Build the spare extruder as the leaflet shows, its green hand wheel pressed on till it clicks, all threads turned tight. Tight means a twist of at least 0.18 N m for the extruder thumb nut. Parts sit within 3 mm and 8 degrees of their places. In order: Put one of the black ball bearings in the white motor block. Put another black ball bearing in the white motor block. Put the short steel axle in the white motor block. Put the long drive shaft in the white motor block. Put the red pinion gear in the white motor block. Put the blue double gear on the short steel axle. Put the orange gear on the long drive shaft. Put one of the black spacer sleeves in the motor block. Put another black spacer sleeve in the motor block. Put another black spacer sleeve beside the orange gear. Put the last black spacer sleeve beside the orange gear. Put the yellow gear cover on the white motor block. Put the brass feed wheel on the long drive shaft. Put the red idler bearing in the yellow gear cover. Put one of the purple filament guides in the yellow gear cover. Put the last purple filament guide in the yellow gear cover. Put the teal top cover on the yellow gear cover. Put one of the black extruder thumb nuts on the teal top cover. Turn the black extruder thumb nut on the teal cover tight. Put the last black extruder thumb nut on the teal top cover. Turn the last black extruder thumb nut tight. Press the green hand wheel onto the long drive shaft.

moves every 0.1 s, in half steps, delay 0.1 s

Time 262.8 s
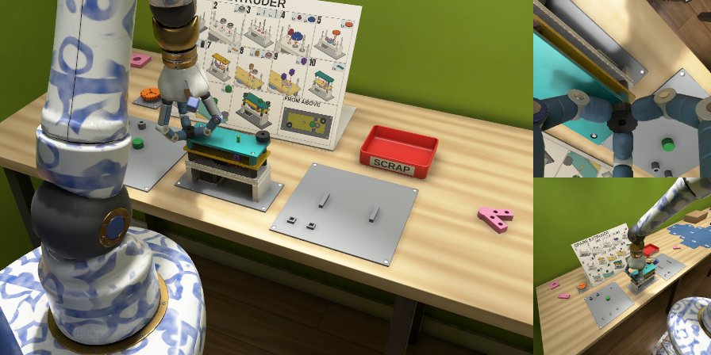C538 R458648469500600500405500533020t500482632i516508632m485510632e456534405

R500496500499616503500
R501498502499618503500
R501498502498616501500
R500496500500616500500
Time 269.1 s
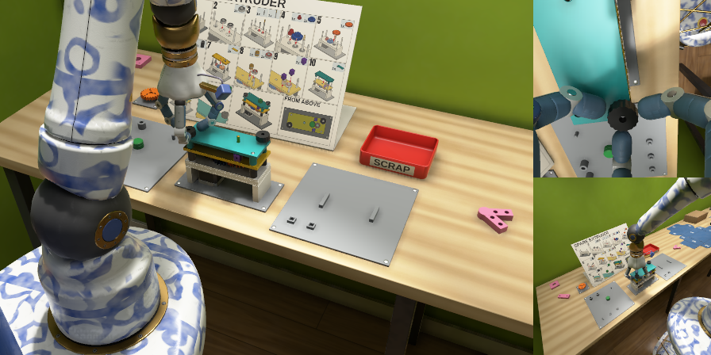C538 R458648469500600500415500448030t500476633i520512632m480511633e459534405

R502500499500392500500
R500500500500398500500
R499500498500434500500
R500500500500474500500
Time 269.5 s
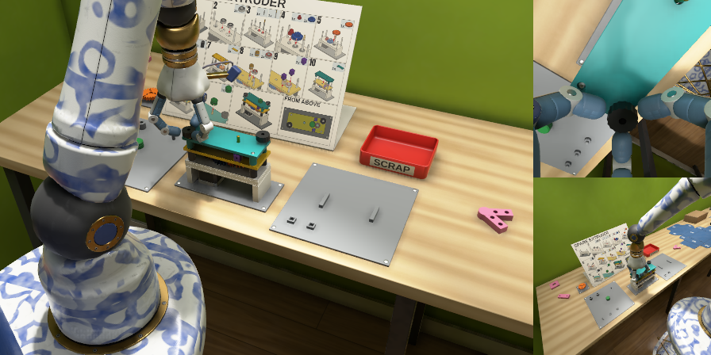C538 R458648469500600500475500403030t500476633i520512632m480511633e465535404

hold
hold
R502500499500504500500t500503500i498498500m503499500
R502500499499510498500t500505500i496497500m505498500
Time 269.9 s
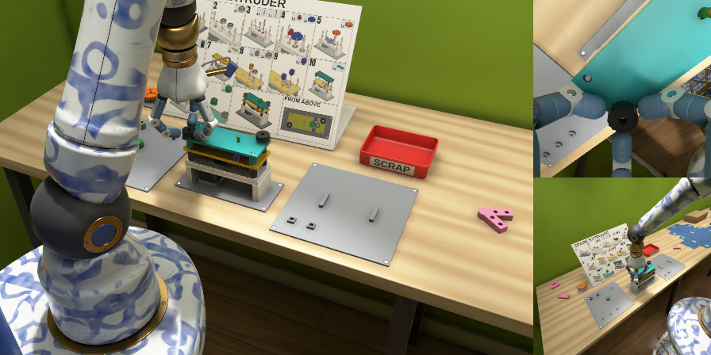C538 R458648469500600500486500401030t500476633i520512632m480511633e465536404

R500500500499522498500t500505500m505497500
R500500500500538500500t500504500i496498500m505497500
R501500502501566502500t500499500i499500500m501499499
R500500500501590502500t500502498i495498497m505496496
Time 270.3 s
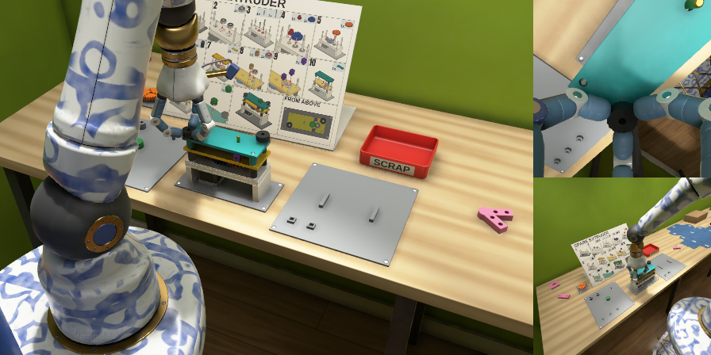C538 R458648469500600500471500404023t500481633i517509633m484510634e464535405

R500500500500604500500t500506495i490495493m510493492
R500500500500608500500t500509494i487493491m513491490
R501498502500608500500t500508495i488494492m512492491
R501498502500606500500t500507496
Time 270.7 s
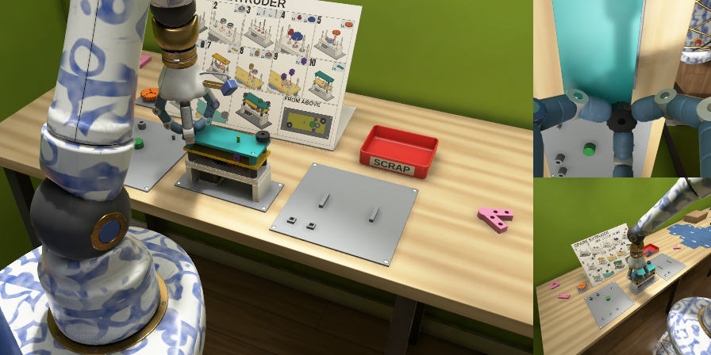C538 R458648469500600500416500445020t500482631i516508632m485510632e460534405

R501498502500608500500m511492492
R501498502501608502500
R501498502501608502500
R500498500500604500500
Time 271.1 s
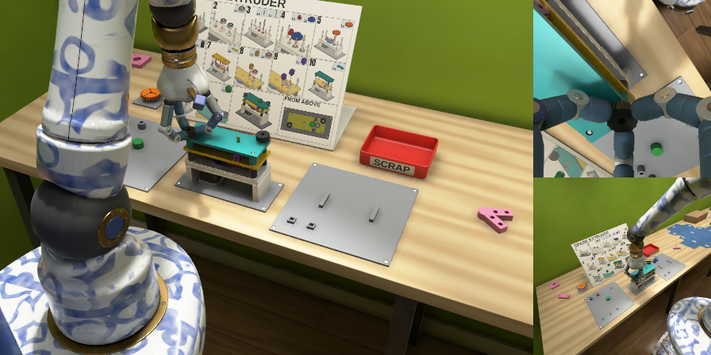C538 R458648469500600500402500518020t500482631i517507632m486510632e456534406

R500498500500590500500
R500498500501574502500
R500498500501566502500
R500498500500564500500t500504498i491499496m506493496
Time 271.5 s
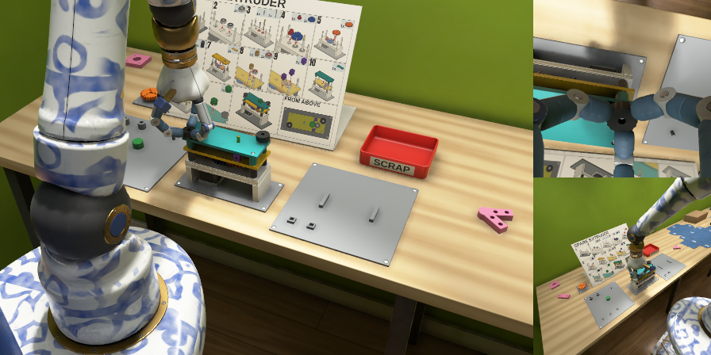C538 R458648469500600500433500574020t500482631i517507632m486510632e453533406

R500498500500564500500m506493495
R500498500500564500500
R500498500500564500500i491499495
R500498500501564502500
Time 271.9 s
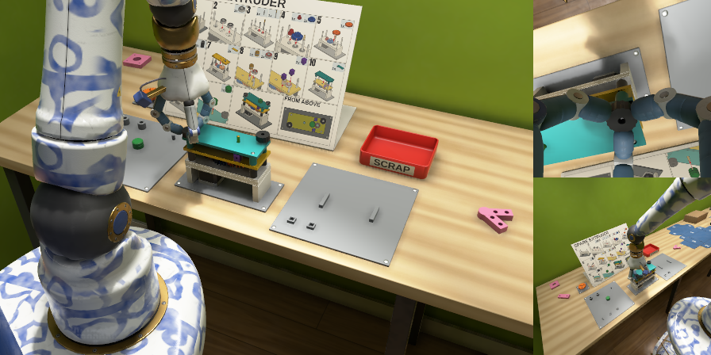C538 R458648469500600500474500596020t500481632i516508632m485510632e451533407

R500498500501564502500
R500498500500564500500
R500498500500564500500
R500498500500564500500t500506497i490498495m507492494
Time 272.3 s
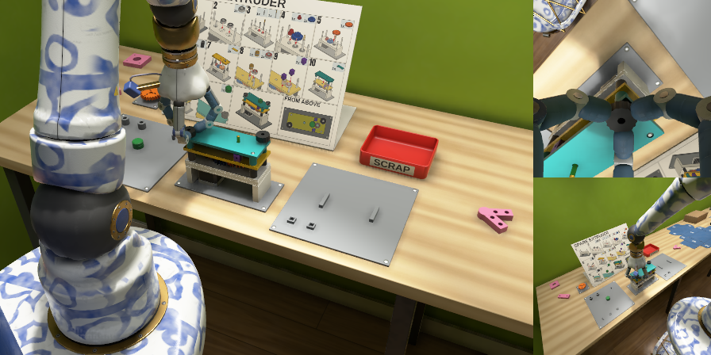C538 R458648469500600500519500598020t500481632i516507632m486510632e449533407

R500498500500564500500t500507496i488498494m509491493
R500498500500564500500i487497493m510490492
R500498500501566502500i487498493
R500498500501566502500m509490492
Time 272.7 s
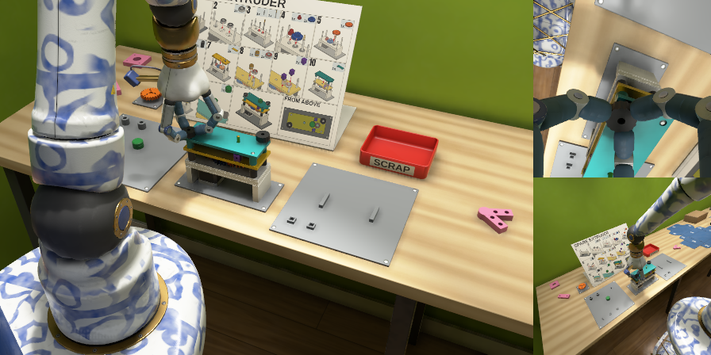C538 R458648469500600500560500580020t500481632i516507632m486510632e448533407

R500498500500564500500
R498498501500562500500
R498498501500548500500
R498498501500534500500
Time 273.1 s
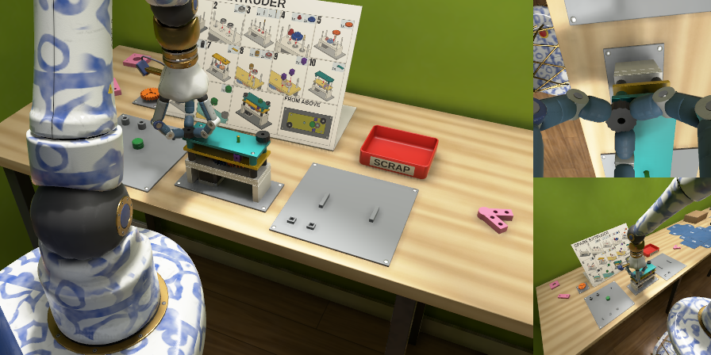C538 R458648469500600500589500545020t500481632i517506632m486511632e446533407

R500498500500524500500
R500498500500522500500i486500492m508487491
R498498501500522500500
R500500500500498500500
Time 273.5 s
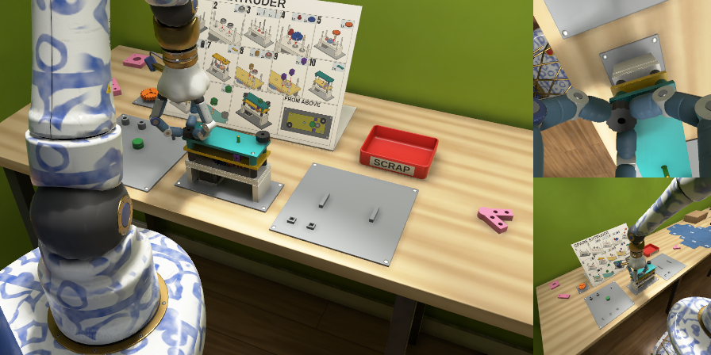C538 R458648469500600500596500527020t500481632i517506632m487512632e445533407

Ri485501492m507485491
hold
hold
hold
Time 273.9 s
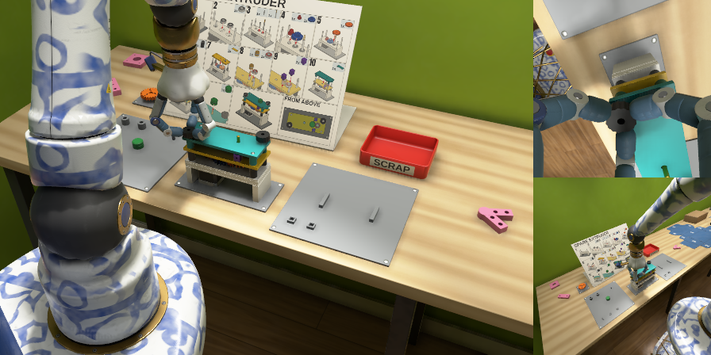C538 R458648469500600500596500528020t500481632i516506632m486512632e445533407

Rt500506496i490499494m508489493
R500502500t500502499i495500498m503495498
R500504500t500499500i501500500m499500500
R500500500t500499500i501501500m499501500
R500486500t500498500i501502500m498501500
R498470501500498500500t500498500i502502500m497501500
R489452509500488500500t500495500i504504500m494502500
